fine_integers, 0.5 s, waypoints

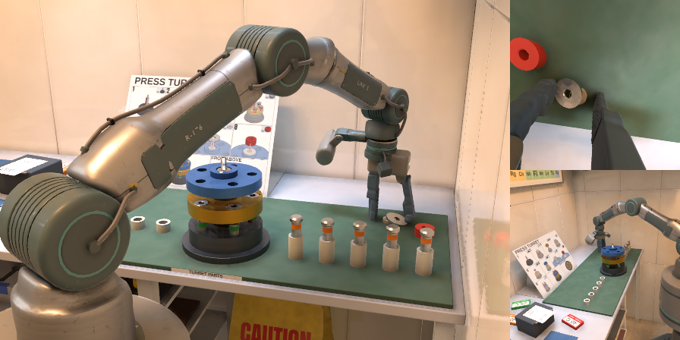R 743 -153 26, 1 1 -100, -18 98 1, 61. Base. Camera -405 -563 556, 80 50 -34, 53 -85 -1
74313,-15290,2588,-2802,31205,176,6140,0,0,0

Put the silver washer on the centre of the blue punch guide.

74551,-15328,5842,-1637,31275,317,6140,8,-1,-1
